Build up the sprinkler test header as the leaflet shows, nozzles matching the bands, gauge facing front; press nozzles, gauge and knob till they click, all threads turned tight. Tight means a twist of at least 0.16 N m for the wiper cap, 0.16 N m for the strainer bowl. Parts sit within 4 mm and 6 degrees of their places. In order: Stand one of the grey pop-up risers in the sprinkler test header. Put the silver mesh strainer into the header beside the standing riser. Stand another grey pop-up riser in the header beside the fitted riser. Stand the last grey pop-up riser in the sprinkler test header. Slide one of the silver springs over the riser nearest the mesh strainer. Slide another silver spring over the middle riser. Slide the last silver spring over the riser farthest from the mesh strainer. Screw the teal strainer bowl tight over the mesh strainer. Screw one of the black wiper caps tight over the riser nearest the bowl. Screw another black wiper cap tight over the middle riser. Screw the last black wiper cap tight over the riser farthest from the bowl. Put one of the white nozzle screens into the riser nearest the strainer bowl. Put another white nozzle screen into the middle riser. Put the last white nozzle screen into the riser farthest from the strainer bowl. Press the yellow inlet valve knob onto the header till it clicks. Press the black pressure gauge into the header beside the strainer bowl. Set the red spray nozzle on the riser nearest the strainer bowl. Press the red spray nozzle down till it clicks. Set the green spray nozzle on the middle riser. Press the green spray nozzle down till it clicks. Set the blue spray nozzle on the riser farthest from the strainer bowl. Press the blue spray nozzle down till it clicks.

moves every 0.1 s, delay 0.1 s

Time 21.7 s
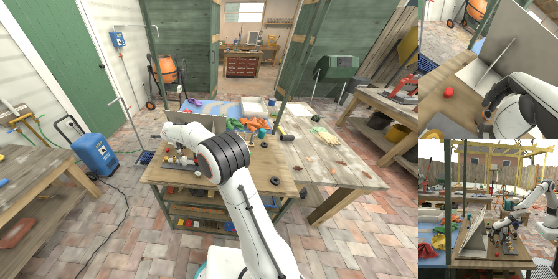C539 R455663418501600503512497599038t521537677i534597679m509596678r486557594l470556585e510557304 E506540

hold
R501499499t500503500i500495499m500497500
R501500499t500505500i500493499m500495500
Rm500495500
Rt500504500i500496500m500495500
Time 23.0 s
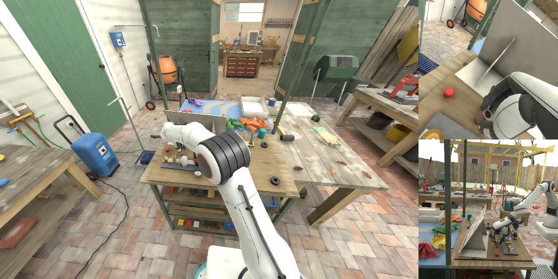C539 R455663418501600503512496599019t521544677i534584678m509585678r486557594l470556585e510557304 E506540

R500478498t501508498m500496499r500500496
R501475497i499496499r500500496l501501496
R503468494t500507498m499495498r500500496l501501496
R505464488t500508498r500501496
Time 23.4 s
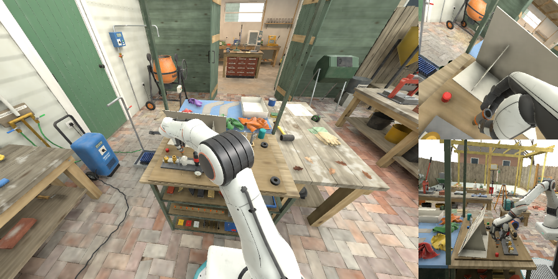C539 R455654418501600504512496599018t522547676i534586678m509585678r486557589l470556580e511555301 E506540

R508466477r500501496l500501497
R511471468t500509498r500501496l500501497
R512479463t500510497i499495498m500495498r499501496l500501497
R512488463t500511497r499501497l500501497
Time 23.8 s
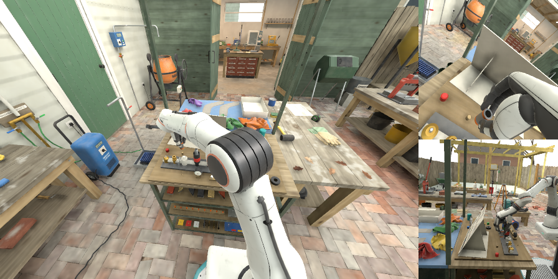C539 R458640409500600504512496599017t521546676i533585678m508585678r486558584l470558576e517547292 E506540

R511498469r499501497
R508504477r500502498l500501498
R504507486
R502507494
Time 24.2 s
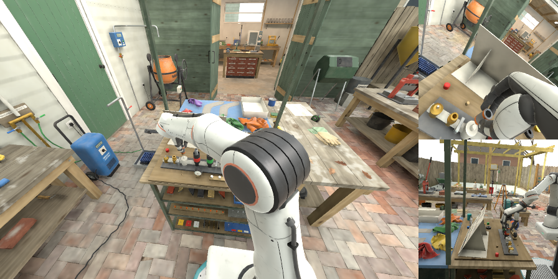C539 R462638397500600505512495599017t521547676i533585677m508585678r486559580l469559573e522540282 E506540

R502505498
R501501499499500500500
hold
hold
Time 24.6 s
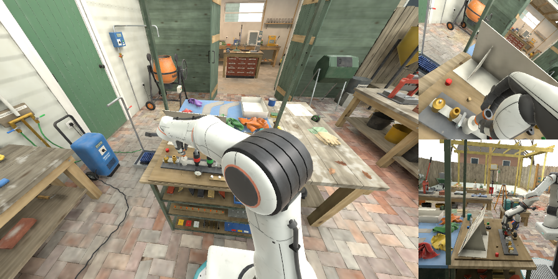C539 R463641395501600503512496599017t521547676i533585677m508585678r486560580l469559572e522540282 E506540

R501500499
R501502500
R502503500
R502504499
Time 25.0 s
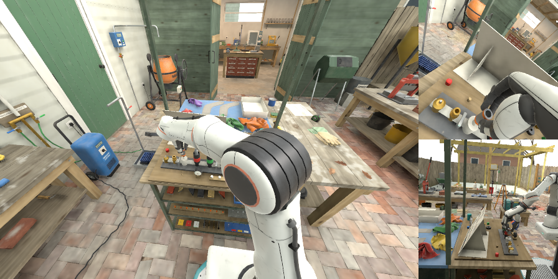C539 R462641395501600503512497599017t521547676i533585677m508585678r486560580l469559572e522540282 E506540

R501504499
R501504499
R501504499
R501504499
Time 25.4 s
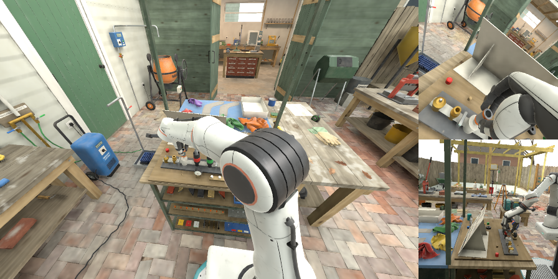C539 R463643395501600503512497599017t521547676i533585677m508585678r486560580l469559572e522541283 E506540

R501504499
R501504499
R501504499
R501505499
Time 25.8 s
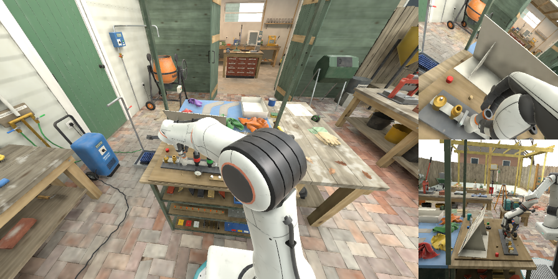C539 R463645395501600503512497599017t521547676i533585677m508585678r486560580l469559572e521541283 E506540

R501504499
R500503499
R500503499
hold
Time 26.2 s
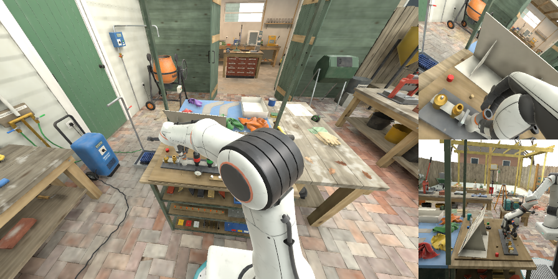C539 R463648395501600503512497599017t521547676i533585677m508585678r486560580l469559572e521542284 E506540

R501499499
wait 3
R502499499
hold
Rt500507498i500497499m500497499
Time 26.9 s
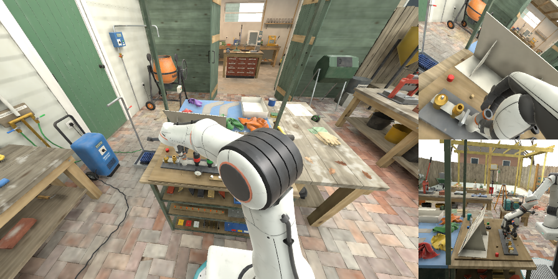C539 R463648395501600503512497599017t521547676i533585677m508585678r486560580l469559572e521542284 E506540

Rt500502500i500499500m500499500
R501498499t500499500i500501500m500501500
Rt500499500i500502500m500501500
R501496499t500498500i500502500m500502500
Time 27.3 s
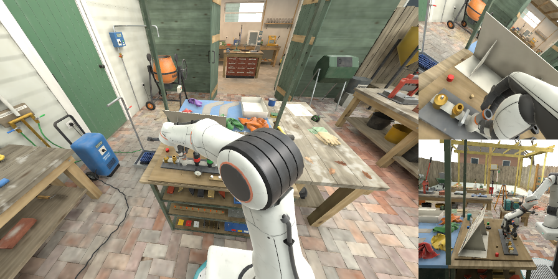C539 R463648395501600503512497599019t521545677i534586678m509585678r486560580l469559572e521541284 E506540

R501489499t500498500i500503500m500503500
R501481499t500494500i500507500m500508500r500499502l500499502
R502476499t500494500r500496505l501496504
R508475498m500505500r500498508l500499506
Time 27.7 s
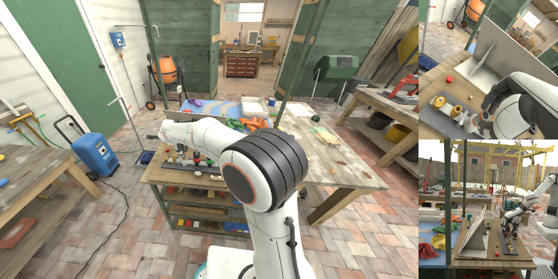C539 R463643395500600503512497599026t521542677i534590678m509590678r486560580l469559573e522541283 E506540

R520473497r500499506l501499504
R533475496i500501501r500500504l500501505
R544478497r500500503
R550483499r500500503l500500504
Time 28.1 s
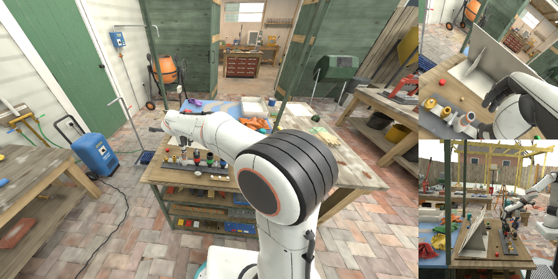C539 R471633394500600503512496599035t521538677i534594678m509595678r486557588l469557579e528537277 E506540

R553487501r500500503
R553491502r500500503
R555492505r500500503l501499501
R555493508l501499501
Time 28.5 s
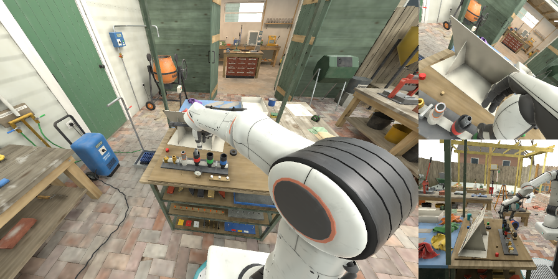C539 R493627395500600503512497599036t521538677i534595679m509595678r486557592l469557583e536534269 E506540

R554495510
R553496514l500499501
R551497517
R549498521501501499500
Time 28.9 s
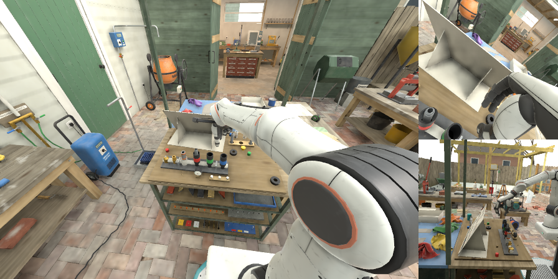C539 R516625400500600503512497599036t521538677i534595679m509595678r486557594l470556584e541534267 E506540

R547499526
R544501531
R539503537
R531505542
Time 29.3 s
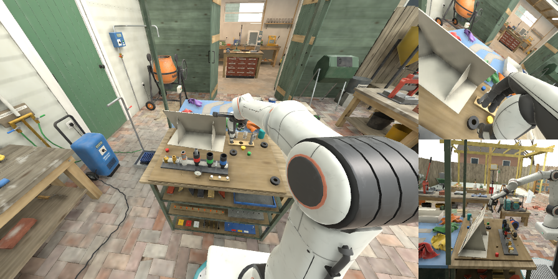C539 R536625411500600503512497599036t521538677i534595679m509595678r486557594l469555585e543535276 E506540

R522507546
R513511549
R502517547
R494521540
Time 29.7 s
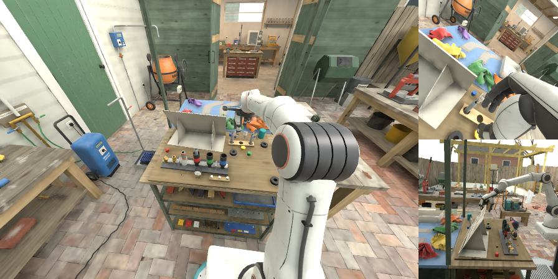C539 R546630434500600502513498599036t521538677i534595679m509595678r486557594l469555585e545546300 E506540

R491523529
R492522518
R495517508
R497510502
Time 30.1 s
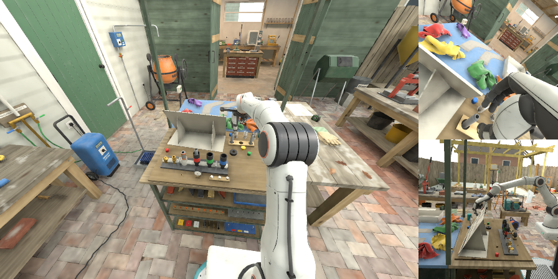C539 R544639445500600502513498599036t521538677i534595679m509595678r486557594l469555585e544552308 E506540

R498504499
hold
hold
hold
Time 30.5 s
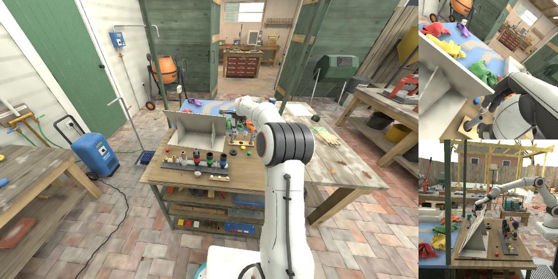C539 R543642446500600503513497599036t521538677i534595679m509595678r486557594l469555585e544553309 E506540

hold
hold
R500499499
R499499499
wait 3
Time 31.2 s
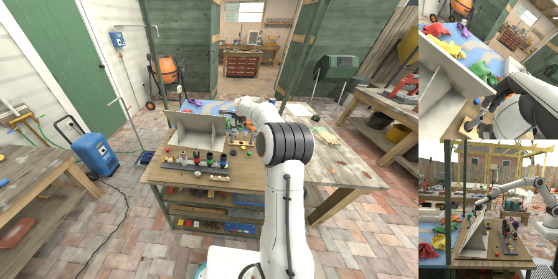C539 R543642446500600504513496599036t521538677i534595679m509595678r486557594l469555585e544553309 E506540

R501505499t501502500i500498500m500499500
R501513498t501505499i500496499m500497499r500500498l501501499
R501519498t500502500i500499500m500499500r499500500l501500500
R500519499
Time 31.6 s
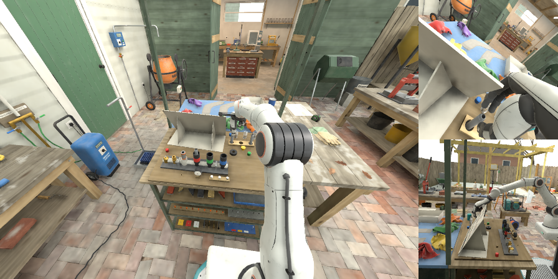C539 R543646445500600503513497599030t522541676i534592678m509593678r486557593l470556584e544553310 E506540

R500514499i500501500r500500501
R500508499
hold
R501500499
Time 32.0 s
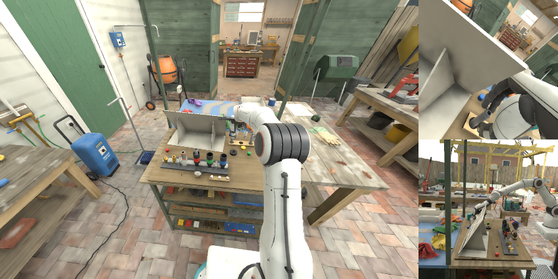C539 R543651445500600503513497599032t521540677i534593678m509593678r486557594l470555585e544555311 E506540

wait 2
Rt500503500i500497500m500497500
R500500499t500505500i500495500m500495500
Rt500505500i500495500m500495500
Rt500505500i500495500m500495500
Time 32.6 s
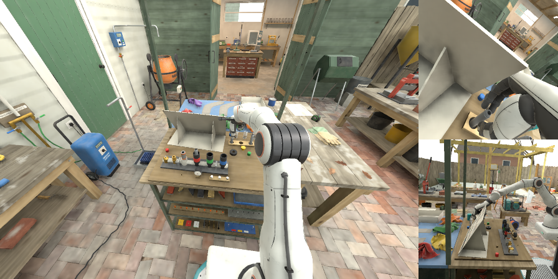C539 R543652445500600504513496599027t521542677i534590678m509591678r486557594l470555585e544555311 E506540

Rt500504500i500495500m500495500
Rt500504500i500495500m500495500
Rt500505500i500495500m500495500
Rt500505500i500495500m500495500
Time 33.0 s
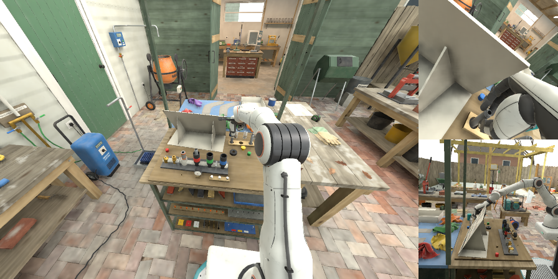C539 R543652445500600503513496599015t521548677i534584678m509584678r486557594l470555585e544555311 E506540

Rt500501500i500499500m500499500
R501498499t500506498i499497499m500498499r500500499l500500499
R501492499t501511496i499496498m500496497r500500496l500500496
R501484499t501513496i499494498m500494497l501501496
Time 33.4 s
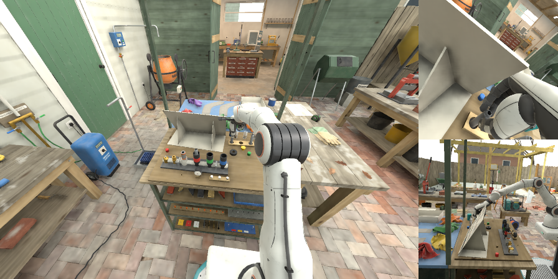C539 R543652445500600503513497599012t521549677i534582679m509582679r486557594l470555584e544555311 E506540

R501477496r500500496l501501496
R501474491t502512497i498492498m500494498r500500496l501501496
R502472479r500500496
R502471467r500501496l500501497
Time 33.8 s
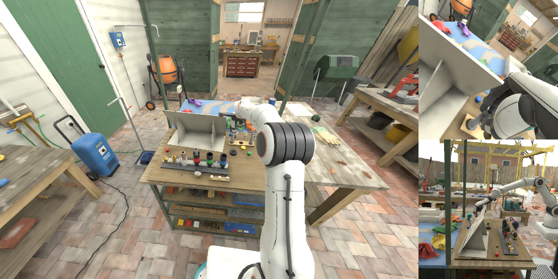C539 R543643444500600504513496599009t521551676i534582678m509582678r486557588l470556579e544552308 E506540

R499472458r500501496l500501497
R495475455
R491477454t503512496r499501496l500501497
R486478454
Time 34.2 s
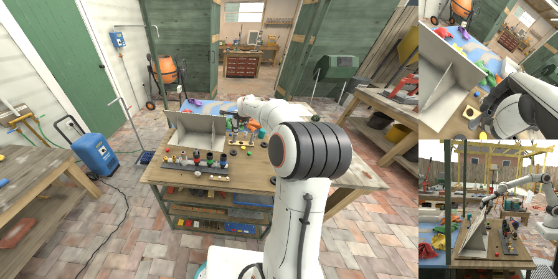C539 R542632428500600505513495599009t520551677i534581679m509581678r486558583l470557575e544541291 E506540

R480480456
R476481459r500502498l500501499
R470482460
R466484463
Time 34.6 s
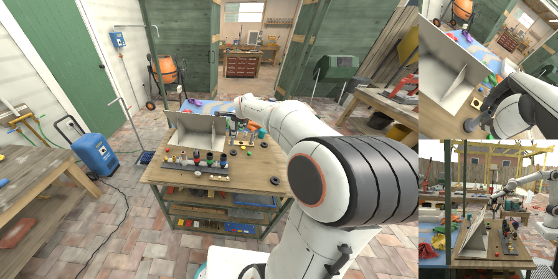C539 R535623409500600505513495599009t521551676i534581679m509581678r486559580l469559573e543535272 E506540

R461486467r499502499
R459489473
R457492478
R458497482
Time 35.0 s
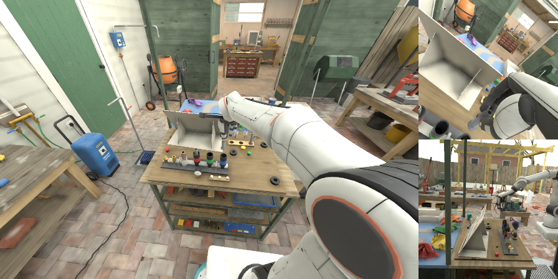C539 R519617396501600505513495599009t521551676i534581679m509581678r485561579l469559572e542533260 E506540

R466502489
R474507494
R486509497
R496508498
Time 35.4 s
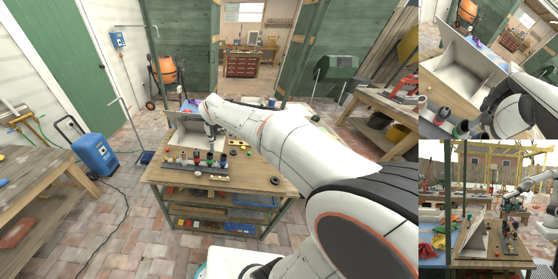C539 R504617390501600504513496599009t521551676i534581679m509581678r485561579l469559572e541533260 E506540

R500504499
R500501499t504512497
hold
hold
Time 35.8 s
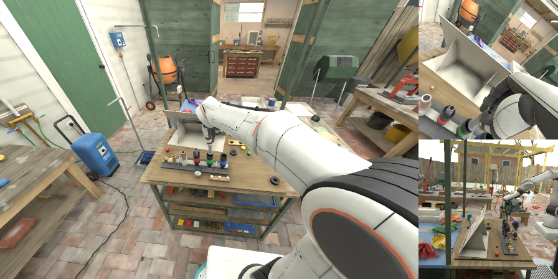C539 R502620390501600504513496599009t521551676i534581679m509581678r485561579l469559572e541533260 E506540

R502503500502499502500
R503508499503500504500
R503511499502500503500
R501512499
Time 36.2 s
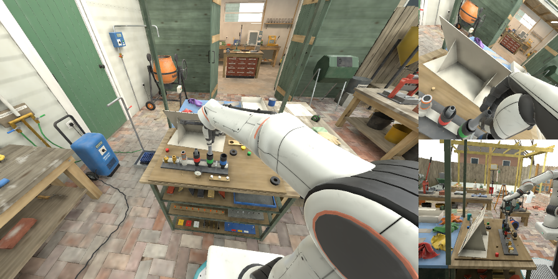C539 R502622390498600506513495599009t521551677i534581679m509581678r485561579l469559572e542533259 E506540

R500519499
R501525499
R501528500
R501527500
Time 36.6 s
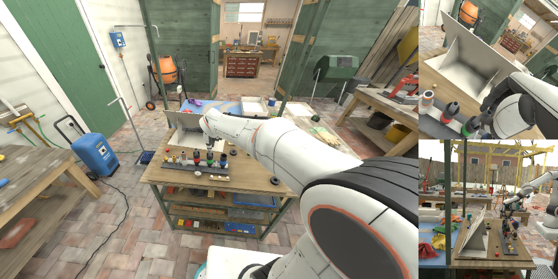C539 R502630390497600506512494599009t521551677i534581679m509581678r485561579l469559572e541533261 E506540

R501521499
R501513499
R501505499
hold
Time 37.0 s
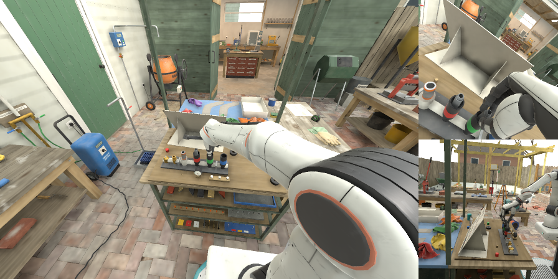C539 R502640390497600506512494599009t521551677i534581679m509581678r485561579l469559572e539533265 E506540

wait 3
Rt502506499i499496499m500497499
R501498499t500499500i500499500m500499500
Ri500501500m500501500
R501497500t500499500i500502500m500502500
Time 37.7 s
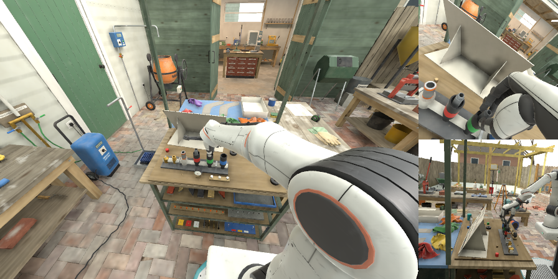C539 R503640390497600506512494599011t521549677i534582679m509581678r485561579l469559572e539533265 E506540

R500491500t500499500i500503500m500503500
R500484499t500498500i500503500m500503500
R501478499t500492499i500508499m500508499r500498505l501498503
R503477500t500492499i500509499m500509499l501497505
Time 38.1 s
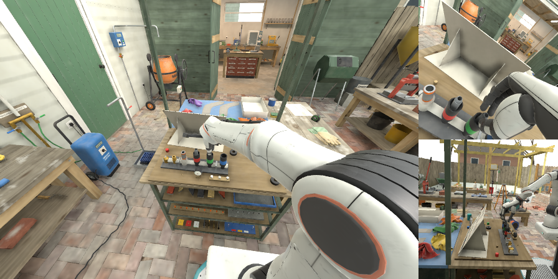C539 R502635390497600507512494599016t521547677i534585679m509585678r485561579l469559572e540533264 E506540

R510479505t500494500m500507500r500498510l501497508
R518482511i500503500r500498507l500500505
R529488519r500500505l500500504
R538493525r500500503l501500502
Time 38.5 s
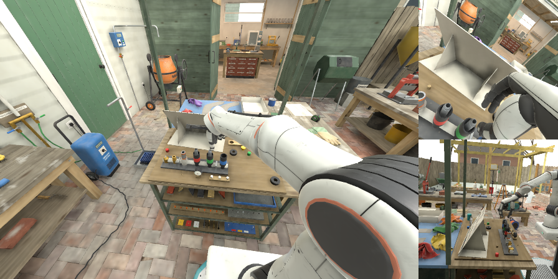C539 R508627394497600506512494599032t521540677i534593678m509593678r486558590l469557580e541533262 E506540

R543498529500500499500r500500503l501500502
R544501529l501500502
R544503529500500499500r500499502
R545505529l501499502
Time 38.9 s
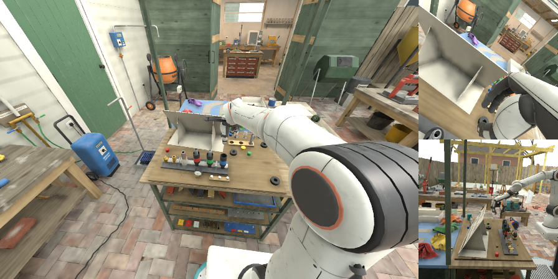C539 R526627406498600505512495599032t521540677i534594678m509593678r486558593l469556583e541534270 E506540

R545507530501501499500
R545508529501501499500
R544508529500501498500
R544509528
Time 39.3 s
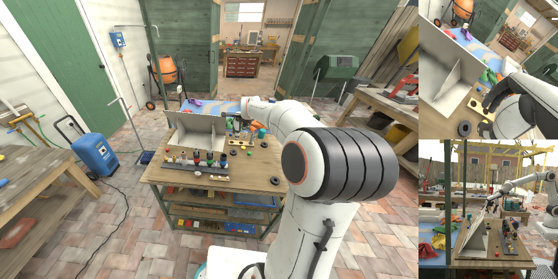C539 R545630420498600504512496599032t521540677i534594678m509593678r486557594l470555585e544537282 E506540

R544510529
R543511528501500499500
R541511527
R539512526
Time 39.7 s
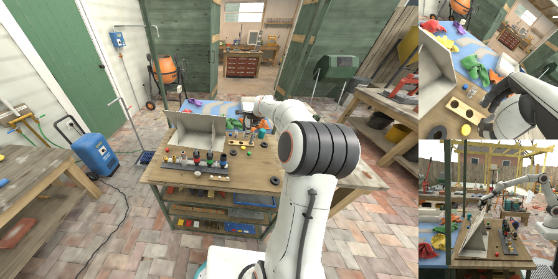C539 R563635432499600503512497599032t521540677i534594678m509593678r486557594l470555585e550544296 E506540

R533512522501501499500
R525511516
R515508509
R508507505
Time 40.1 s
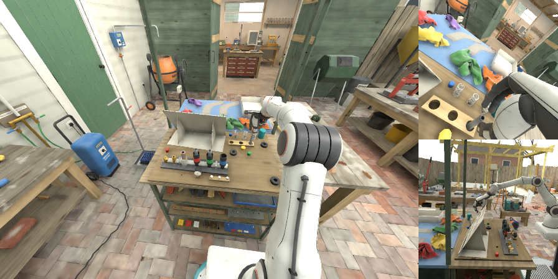C539 R576640441500600503513497599032t521540677i534594678m509593678r486557594l470555585e555552306 E506540

hold
R500501500
hold
hold
